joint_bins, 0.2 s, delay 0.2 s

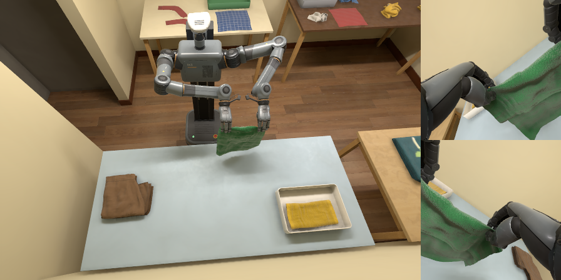R joints 101 25 -85 102 42 -87 104, 573 159 309, 37 1 -93, 93 0 37, 2, tips 18 41 121, 25 60 124, 6 60 123, -13 57 121. L joints 92 115 -101 133 41 -35 71, 571 351 312, 37 1 -93, -93 -2 -37, 1, tips 17 -42 122, 25 -61 125, 6 -59 124, -13 -54 121. Torso joints 649. Base. Camera 1184 52 1329, -47 0 -88, 2 100 0

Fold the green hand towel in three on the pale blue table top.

128 128 128 128 128 128 128 1 128 128 128 128 128 128 128 128 128 128 128 128 91 129 165 128 129 131 132 0 128 128 128 128 128 128 128 128 128 128 128 128 128 128 128 128
